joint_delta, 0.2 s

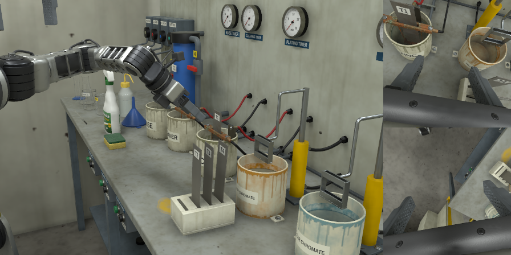R joints 150 5 -94 74 149 -106 76, 276 34 513, 0 0 -100, 0 100 0, 110. L joints 84 94 -77 128 51 -86 -101, 401 477 250, 50 49 -71, 70 -71 0, 72. Torso joints 476. Camera 739 -478 547, -32 89 -32, 94 34 0

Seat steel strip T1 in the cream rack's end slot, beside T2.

R501499500498500499500500 L504551468431502596426500
